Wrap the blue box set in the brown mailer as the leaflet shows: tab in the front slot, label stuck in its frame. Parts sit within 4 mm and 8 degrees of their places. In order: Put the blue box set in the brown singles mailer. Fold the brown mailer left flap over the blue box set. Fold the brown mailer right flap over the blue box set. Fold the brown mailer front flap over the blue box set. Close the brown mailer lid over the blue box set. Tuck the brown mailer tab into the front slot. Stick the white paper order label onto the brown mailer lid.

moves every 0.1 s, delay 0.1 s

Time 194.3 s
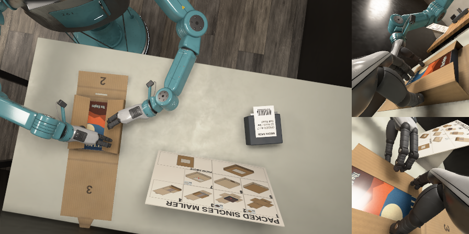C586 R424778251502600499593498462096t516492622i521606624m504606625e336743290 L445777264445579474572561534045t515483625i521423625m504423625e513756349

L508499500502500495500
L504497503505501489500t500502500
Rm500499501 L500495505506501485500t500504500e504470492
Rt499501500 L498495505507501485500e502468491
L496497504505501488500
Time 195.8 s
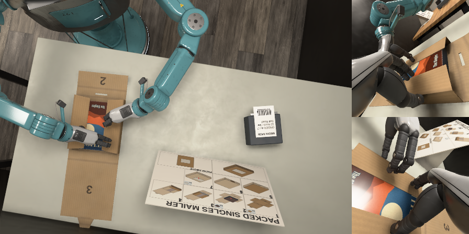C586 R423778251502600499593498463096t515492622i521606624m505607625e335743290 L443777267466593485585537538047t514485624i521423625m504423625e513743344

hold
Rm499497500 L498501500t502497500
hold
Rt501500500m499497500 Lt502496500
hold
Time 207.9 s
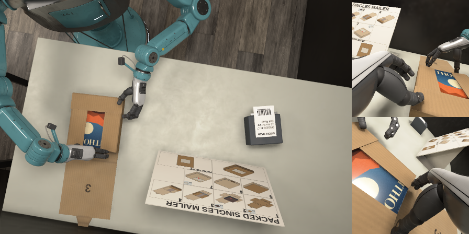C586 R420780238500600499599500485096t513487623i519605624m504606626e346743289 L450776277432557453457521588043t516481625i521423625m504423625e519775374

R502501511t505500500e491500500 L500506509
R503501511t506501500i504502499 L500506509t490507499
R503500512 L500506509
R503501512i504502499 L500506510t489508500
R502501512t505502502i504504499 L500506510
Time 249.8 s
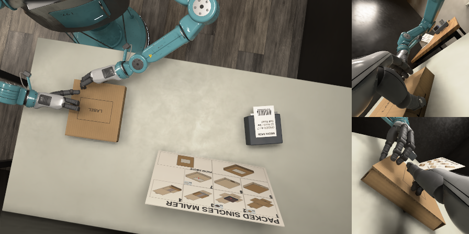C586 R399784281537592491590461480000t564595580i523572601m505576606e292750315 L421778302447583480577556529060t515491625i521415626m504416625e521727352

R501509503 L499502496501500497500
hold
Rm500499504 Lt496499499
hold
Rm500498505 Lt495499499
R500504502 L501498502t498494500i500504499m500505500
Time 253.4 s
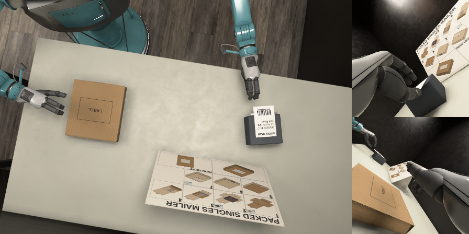C586 R395766276555579471570438464000t564595580i523572601m505575607e284745324 L572765288519560422486580558018t515470625i521437626m504437626e538732402

L520512482
L507512485500498500500
L501506492
hold
hold
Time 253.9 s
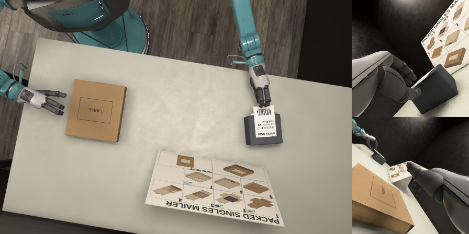C586 R395766276555579471570438464000t564595580i523572601m505575607e284745324 L578769283523559422483581556018t515470625i521437626m504437626e538733393

L500501500
hold
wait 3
L500499501
hold
hold
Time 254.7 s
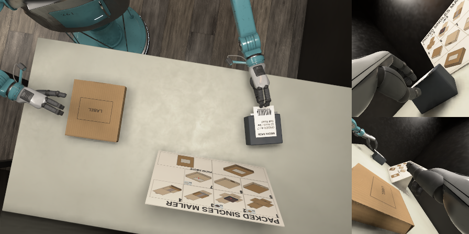C586 R395766276555579471570438464000t564595580i523572601m505575607e284745324 L578769283523559422483581557018t515470625i521437626m504437626e538733393

hold
L501501496
L502501491
L503501489
L503501490
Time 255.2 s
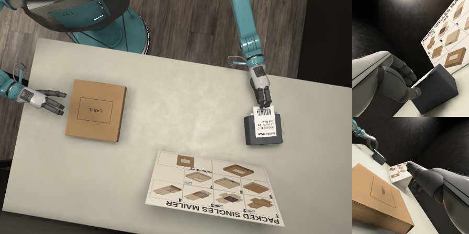C586 R395766276555579471570438464000t564595580i523572601m505575607e284745324 L578769281522559422483581557018t515470625i521437626m504437626e538733391

L503501490
L503500489
L503501489
L502501491
L502500495
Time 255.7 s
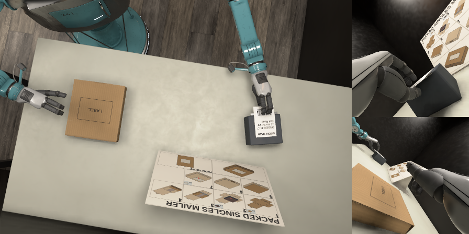C586 R395766276555579471570438464000t564595580i523572601m505575607e284745324 L580770275522559422483581557018t515470625i521437626m504437626e536734383

hold
hold
L500500500
Lt500496500i500503500m500504500
Lt500494500i500505500m500506500
Lt500494500i500506500m500506500
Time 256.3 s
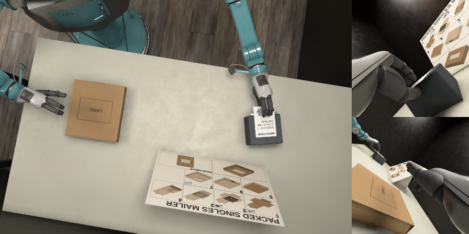C586 R395766276555579471570438464000t564595580i523572601m505575607e284745324 L581770274523559422483581557017t515469625i521437626m504437626e536734383

Lt500495500i500506500m500506500
Lt500495500i500506500m500506500
Lt500499500i500506500m500501499
Lt500497499i500502499m500503498
Lt501493497i499504498m500504498
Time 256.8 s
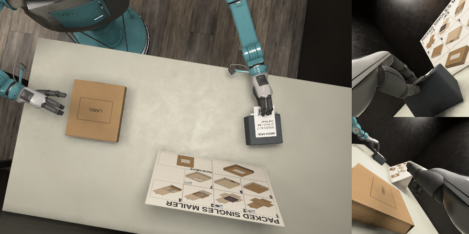C586 R395766276555579471570438464000t564595580i523572601m505575607e284745324 L580769274523559422483581556004t515464625i522445627m504444626e536734383

Lt501489496i499506497m500505498
Lt501489496
hold
L500501500500500500500
hold
hold
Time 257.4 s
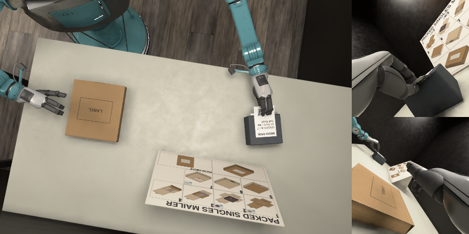C586 R395766276555579471570438464000t564595580i523572601m505575607e284745324 L580770274523558422484581556002t515461624i521445626m504444626e536734383

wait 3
Lt501492498
L500500499t501496499i500504498m500504498
L501497499
L501492498
L501488497
L500485497t501493498i500501500m500501500
L500484495i500501500m500501500
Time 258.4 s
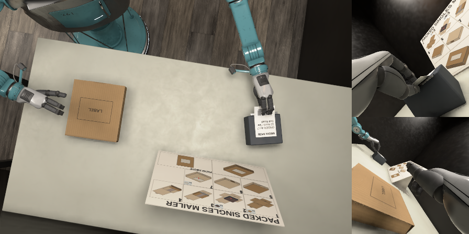C586 R395766276555579471570438464000t564595580i523572601m505575607e284745324 L581767274523559423483581557000t515463624i521448624m504447624e536733383

L500481493t501492498
L500482493i499503499m500502499
L500481494t500495499i499504499
L500479495t500494498i499505498m500503499e499490499
L500477497t501492498i500506498e500488500
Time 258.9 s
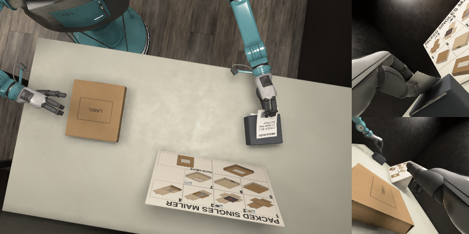C586 R395766276555579471570438464000t564595580i523572601m505575607e284745324 L581757271523559422484581557000t515460624i521448625m504447625e536729383

L500476501t501492497m501503499
L500478505
L500485504m500504498
L500494502
hold
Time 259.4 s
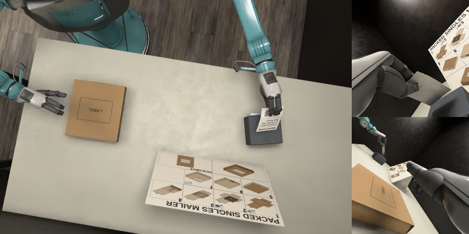C586 R395766276555579471570438464000t564595580i523572601m505575607e284745324 L581747272523559422484581556000t515460624i521449625m504448625e537726385

hold
L486500501500505500500
L471501501500510500500
L458501502500514500500
L450501502500517500500
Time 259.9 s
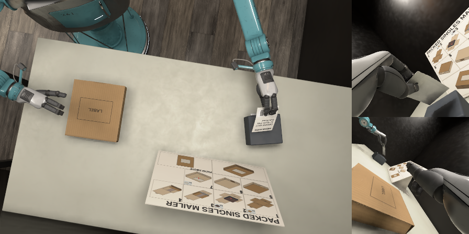C586 R395766276555579471570438464000t564595580i523572601m505575607e284745324 L575748272517559421488581557000t515460624i521449625m504449624e537725388

L447502502500518501500e501501510
L446502502499518501500
L447502502500519501500
L446501502500519500500
L446501501500519500500
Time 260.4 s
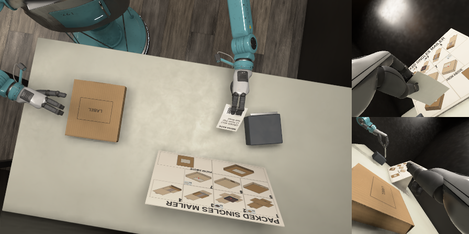C586 R395766276555579471570438464000t564595580i523572601m505575607e284745324 L544748273489558419507581558000t515460624i521449625m504449624e537724392

L446502501500519501500e499502494
L446501501500519501500
L447502502500518500500
L447501501499518500500
L446501500500519501500t500492497i499506497m501503499
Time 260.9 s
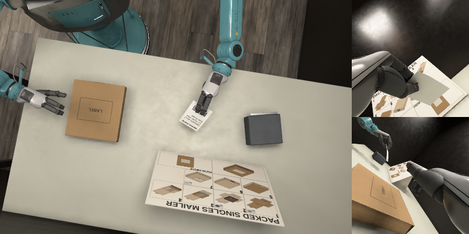C586 R395766276555579471570438464000t564595580i523572601m505575607e284745324 L517749273466558426524581553000t515460624i521449625m504449624e537724389

L446502501500519501500
L447502501500518500500
L447501501500518500500e492493473
L446500500499518501500e490493471
L446501500499518501500
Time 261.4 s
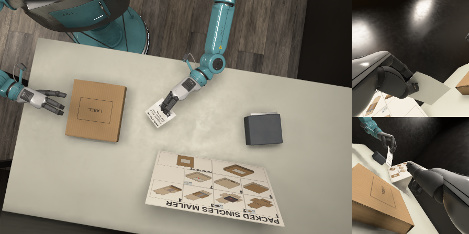C586 R395766276555579471570438464000t564595580i523572601m505575607e284745324 L488749274443558442540582542000t515460624i521449624m505449625e534722377

L446501500500518500500
L446501500500518500500
L446501500500518500500
L446501500500518501500e476498463
L446501500500518501500e472498462
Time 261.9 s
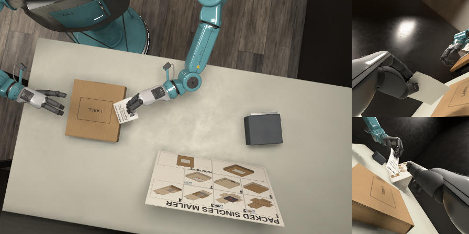C586 R395766276555579471570438464000t564595580i523572601m505575607e284745324 L458750275427557463551582526000t515460624i521449624m505449625e527721360

L446501500499518500500e468500462
L445502500499518500500e464503462
L445502500500518501500
L449505500500516500500
L466513500500510500500
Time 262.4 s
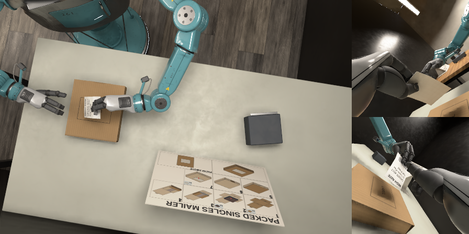C586 R395766276555579471570438464000t564595580i523572601m505575607e284745324 L429751275418556489555583508000t515460624i521449624m505449625e509722340

L485521500500505500500
L497516500
hold
L500500500
hold
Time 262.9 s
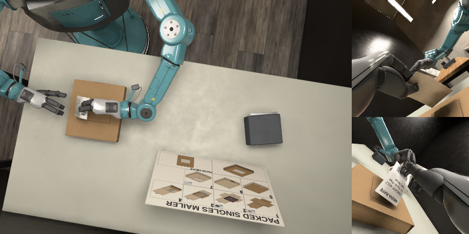C586 R395766276555579471570438464000t564595580i523572601m505575607e284745324 L420757276417556498556583502000t515460624i521449624m505449625e501727333

hold
Rt499501499i500508507m500504503
Rt497504497i501528515m500521512
Rt499504496i503553506m500550511 Lt499492498i500505498
Rt495506497i503554492m500564496
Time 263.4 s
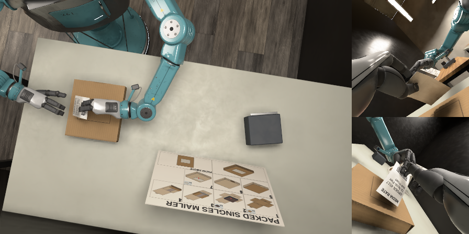C586 R395766276555579471570438464000t563597579i523584610m505582613e284745324 L420757276417556498556583502000t515460624i521449624m505449625e501727333

Rt495504498i502535486m500548487
Rt493504499i501515490m500527483
Ri501506494m500508493
Rt499498503i497494506m499495504
Rt500486509i491463524m499459520
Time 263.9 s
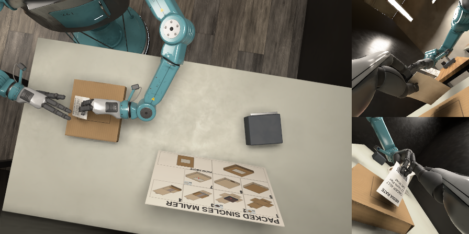C586 R395766276555579471570438464026t556603575i526639601m505650605e284745324 L420757276417556498556583502000t515460624i521449624m505448625e501727333

Rt493472512i491431527m500412505
Rt481461508i496422514m502408467
Rt469456496i499448501m502442451
Rt477468494i501473496m502482465
Rt487484494
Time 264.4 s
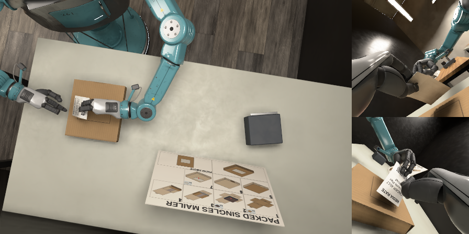C586 R395766276555579471570438464000t532557585i517554626m506545582e284745324 L420757276417556498556583502000t515460624i521449624m505448625e501727333

Rt494496497i500495499m500499496
Rt497498498i500498500 L500501500
Ri500498499m500500499 L503506502500497500500
Rt498498500 L507511503500495500500
L512512502t500493498m500504498
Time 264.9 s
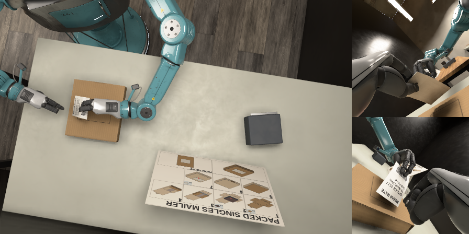C586 R395766276555579471570438464000t522546580i517548624m506543574e284745324 L420759276417556496556583503000t515460624i521449624m505448625e503728335

L514512499
Rt500499500 L514513498
L513514498
L512516498
L511517498e498508499
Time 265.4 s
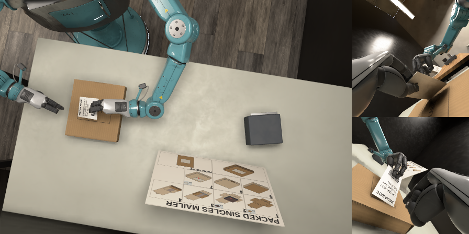C586 R395766276555579471570438464000t521544580i517548624m506543574e284745324 L427766276417556494556583504000t515460624i521449624m504449625e505732336

L509516499e498507499
L506514499e498508500
L504512500e498508500
L503510500e498506500
hold
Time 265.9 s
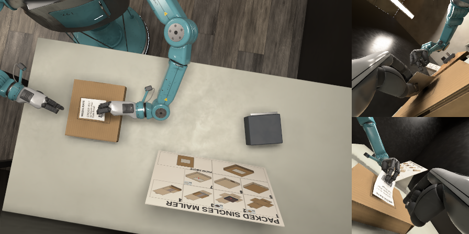C586 R395766276555579471570438464000t521544580i517548624m506543574e284745324 L431773275417556494556583504000t515460624i521449624m504449625e504736335

hold
L500500500
hold
R502500500
R512503500 L499500500
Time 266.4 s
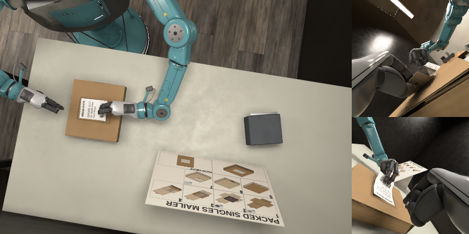C586 R395766276555579471570438464000t521544580i517548624m506543574e284745324 L431774275417556494556583504000t515460624i521449624m504449625e503737335

R525507500 L498500499
R535511500
R538512501
R532514501
R522516501
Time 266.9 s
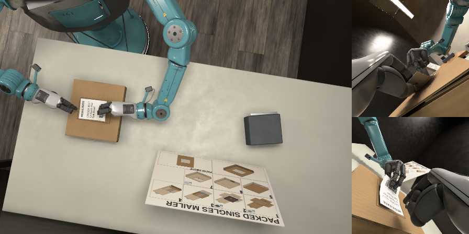C586 R408770276555579472570438464000t521544580i517548624m506543574e295759316 L431774275418556494556583504000t515460624i521449624m504449625e503737335

R511516500
R505514500
R501511500
R500508500
R500508500i499503501
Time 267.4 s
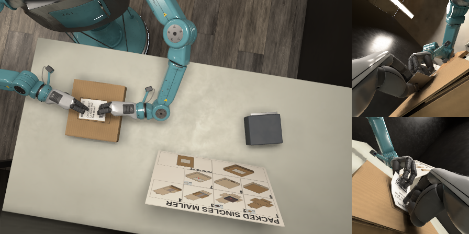C586 R414777276555579471570438464000t521544580i517548624m506543574e301767315 L431774275418556494556583504000t515461624i521450624m504449625e503737335

R500510499
Lt501492497m500505497
hold
R501508498
hold
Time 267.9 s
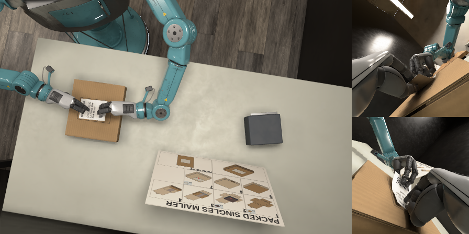C586 R414778277556578471569437464000t521544580i517551625m506543574e301767316 L431774275418556494556583504000t515461624i521450624m504449624e503737335

Lt501494498i499503499m500503498
Ri500499500 Lt500498500i500501500m500501500
Lt500501500i500499500m500499500
Ri500497499 Lt500501500i500498500m500499500
Ri501494498 Lt500502500i500498500m500498500
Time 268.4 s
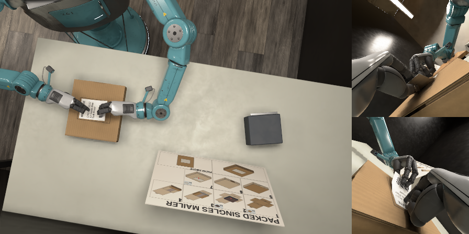C586 R414778276556578471569437464000t521544580i517551625m506543574e301767316 L431774275418556494556583504000t514462624i521450624m504448625e503737335

Lt500503500i500497500m500497500
Ri501494498 Lt500505500i501494500m500493500
Ri501494497 Lt501506500i500493501
Ri501493497 Lm500495501
Lt501503500i500496501
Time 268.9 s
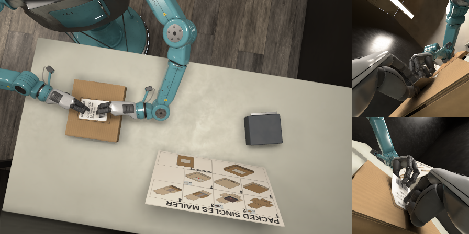C586 R414778276556578471569437464000t521544580i517550625m506543574e301767316 L431774275418556494556583504010t514467624i521443624m504442624e503737335

hold
Ri501492497 Lt501502500
hold
Ri502491496
Ri502490496
Ri502489496
Ri502488495 L502500500
Ri502486494 L503499500t501502501
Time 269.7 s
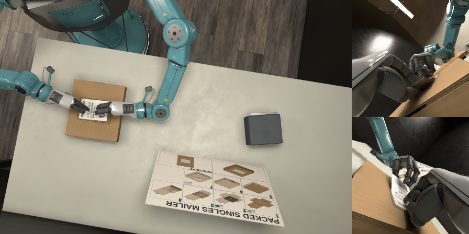C586 R414778276556578471569437464000t521544580i517549625m506543574e301767316 L431774275417556494556583504014t515468624i521439625m504439625e503737335

L505499499
Ri501486494 L507499499
Ri499487494 L507500499t501500500
Ri500485493 L505500499t500499500
Ri503487494 L505500499t499498500
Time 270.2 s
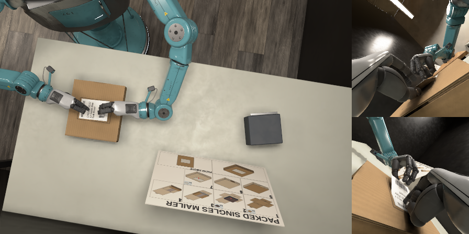C586 R415778276556578471569437465000t521544580i517547624m506543574e301768316 L434773275418556494556583504015t516470625i521439625m504439625e504737336

L505500499t499498500
Ri503486493
hold
Ri503487494
hold
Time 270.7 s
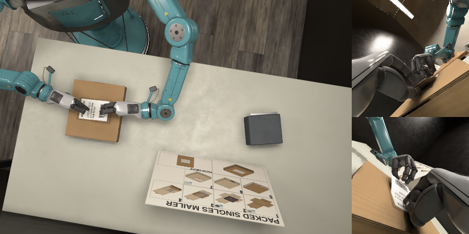C586 R415778276556578471569437465000t521544580i517546624m506543574e301768316 L435773275418556494556583504013t515468625i521439625m504439625e504737336

hold
hold
L500501499
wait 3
L506500498
L513500498
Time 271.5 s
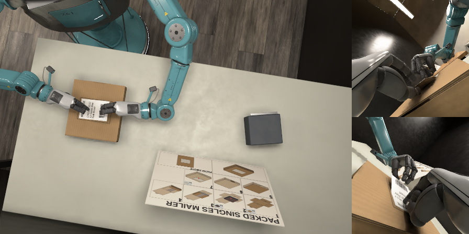C586 R415778276556578471569437465000t521544580i517547624m506543574e301767316 L435773275417556494556583504013t515468625i521439625m504439625e504737336

L517499498
L518498499
L520495500
L520492501
L513494500
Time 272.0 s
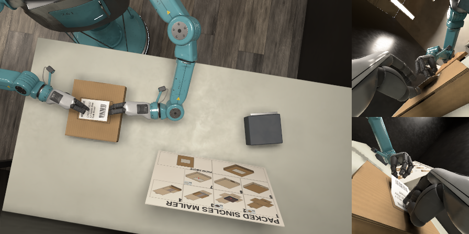C586 R415778276556578471569437465000t521544580i517546624m506543574e301767316 L446771275417556494556583504013t515468625i521439625m504439625e507736338

L505498499
hold
hold
R499500499 L507491502t500505500i500494500m500494500
R501491499 L514482505t500511500i500489500m500489500
R510487498501501502500 L520474509t500515500i500485500m500486500e516479513
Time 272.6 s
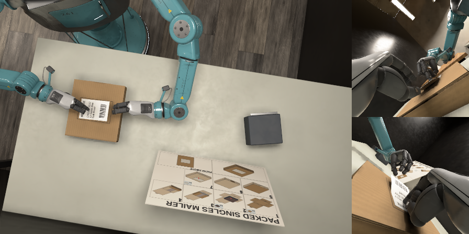C586 R415777276555578471569438464000t521544580i518545623m506543574e301767315 L448769275418556494556583504016t515469625i521438625m504438625e509735339

R520489498501500503500i500498499e521499481 L523472513t500517500i500483500m500485500e518478516
R518500498501500503500i499506503 L526470516t500518500i500483500m500484500e520479520
R509509498i499508504 L526471518t500518500i500482500m500482500e520481522
R502514499i499507503 L522475517t500518500i500483500m500481500e516484520
R501514500i499504502 L517481514t500515499i500483499m500481500
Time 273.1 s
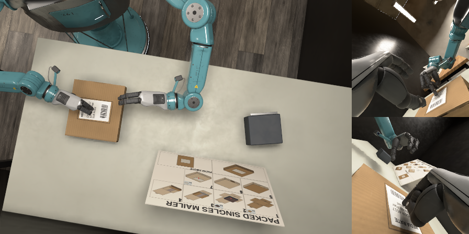C586 R421776275552581472572441463000t521544580i518544623m506543574e309768310 L461753283418556494556583504073t515497625i522409626m504410626e520723350

R501510500i499503501 L510490508t500512498m500487500
R500507500501500501500i499503501 Li500495499
R500499499
R502491498
R509486498501500501500i500502501
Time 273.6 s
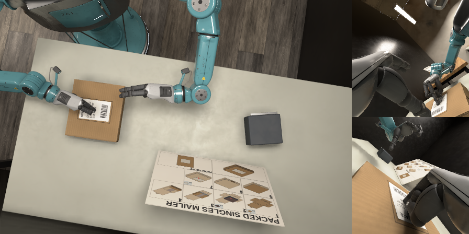C586 R421777275552581473572441463000t521544580i517548625m506543574e309768310 L465749286418556494556583504096t515512623i522394624m504394626e522721353

R516486498501500501500i500501500
R521494497501500502500i500499500
R521503496501500502500
R513509498
R504512499
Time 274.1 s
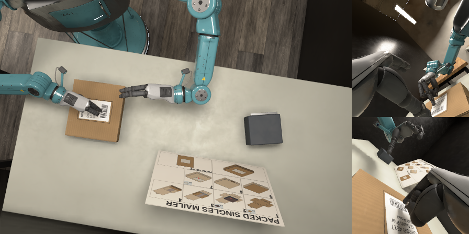C586 R430774274550583474573444462000t521544580i517547624m506543574e319769305 L465749286418556494556583504096t515512623i522394624m504394626e522721353

R500513500 L500500500
R500512500
R500508500
hold
hold
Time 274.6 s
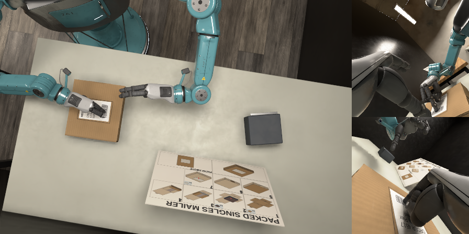C586 R430778274550582473573443462000t521544580i517549625m506543574e318771306 L465749286418556494556583504096t515512623i522394624m504394626e522721353

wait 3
Ri500498499 L501500499
hold
Ri501497499
Ri501496499
hold
R501501500i500497499
R501490500i500498499
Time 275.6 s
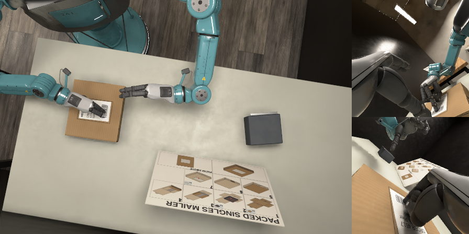C586 R430778274551582473573443462000t521544580i517548625m506543574e318771306 L465749286418556494556583504096t515512623i522394624m504394626e522721353

R494479500
R483472501
R469474502
R459480503500500499500
R453484503
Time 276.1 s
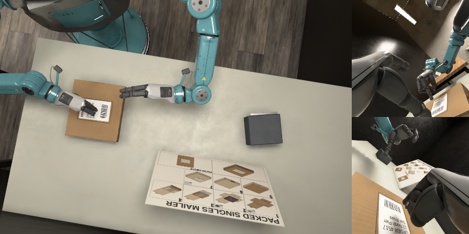C586 R421767274550583474573444462000t521544580i518545623m506543574e308762307 L465749286417556494556583504096t515512623i522394624m504394626e522721353

R451485503499500499500e450465526
R451485503
R451485503
R456487502500500499500
R465490502
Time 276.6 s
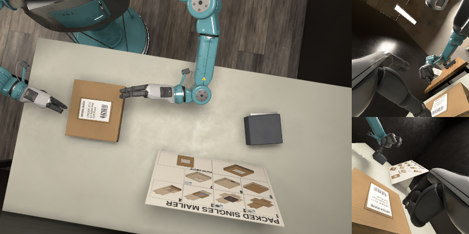C586 R395759276551581472572442462000t521544580i518545623m506543574e284742323 L465749286417556494556583504096t515512623i522394624m504394626e522721353

R477494501
R490497500
hold
hold
hold
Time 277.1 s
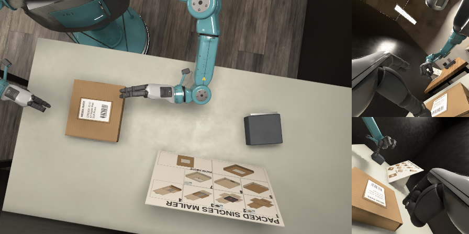C586 R387756276552581472572441462000t521544580i518545623m506543574e280736329 L465749286417556494556583504096t515512623i522394624m504394626e522721353

Rt500501502i499505502m500500501
Rt499500515i498519505m499501511
Rt497483537i498537505m498512532
Rt495455540i501546501m498539546
Rt496449525i504541496m499559536
Rt498462507i504525496m499549517
